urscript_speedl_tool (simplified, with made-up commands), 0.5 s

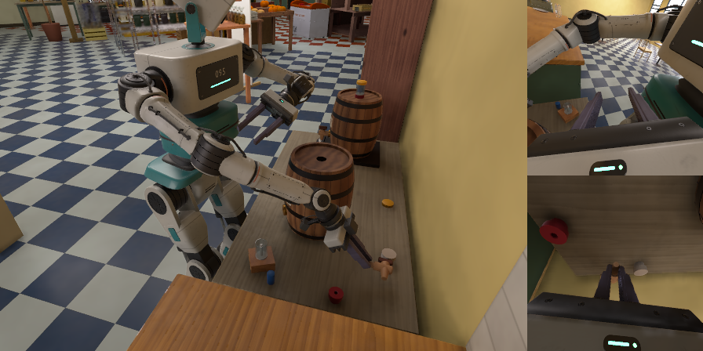R 295 720 652, 61 78 -13, 37 -14 92, 15. L -49 439 927, -69 38 -62, -73 -39 57, 62. Base. Camera 787, 0 54 84, 100 1 0

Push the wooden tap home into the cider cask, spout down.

right: speedl(in_tool([0.020, 0.024, -0.229, -0.39, 0.48, 0.24]), a=5)
right: rq_move(234)
left: speedl(in_tool([0.000, 0.000, 0.000, 0.00, 0.00, 0.00]), a=5)
left: rq_move(132)
set_base([0.000, 0.000, 0.000])
